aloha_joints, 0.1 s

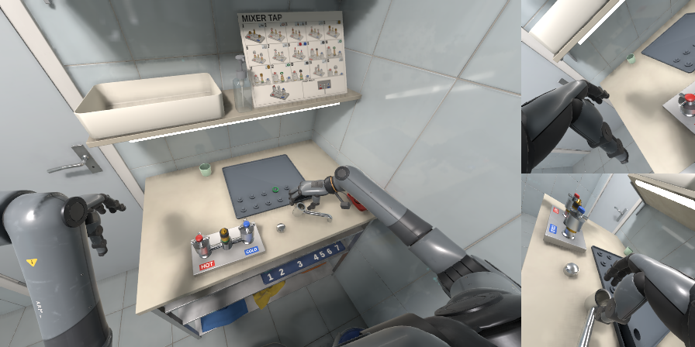R joints 7 52 -11 96 91 -59 -56, 544 -303 75, 12 19 -98, 51 83 22, 55, tips 17 8 123, 27 80 124, 6 80 125, -13 40 67. L joints 11 8 2 138 7 -112 7, 468 266 272, 0 0 -100, -100 0 0, 96, tips 17 13 122, 29 -106 123, 6 -107 125, -18 -107 121. Torso joints 760. Base. Camera 131 -23 681, 71 -19 -68, -26 -96 0
[0.187, 0.136, 0.030, 2.415, 0.117, -1.949, 0.126, 1.00, 0.017, 0.013, 0.122, 0.029, -0.106, 0.123, 0.006, -0.107, 0.125, -0.018, -0.107, 0.121, 0.129, 0.902, -0.187, 1.674, 1.591, -1.031, -0.970, 0.57, 0.017, 0.008, 0.123, 0.027, 0.080, 0.124, 0.006, 0.080, 0.125, -0.013, 0.040, 0.067, 0.760, 0.000, 0.000, 0.000]

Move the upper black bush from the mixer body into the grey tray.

[0.187, 0.136, 0.031, 2.416, 0.117, -1.949, 0.125, 1.00, 0.017, 0.013, 0.122, 0.029, -0.106, 0.123, 0.006, -0.107, 0.125, -0.018, -0.107, 0.121, 0.097, 0.933, -0.181, 1.803, 1.535, -1.001, -0.816, 0.52, 0.017, 0.013, 0.123, 0.027, 0.081, 0.124, 0.006, 0.080, 0.124, -0.013, 0.041, 0.066, 0.761, 0.000, 0.000, 0.000]
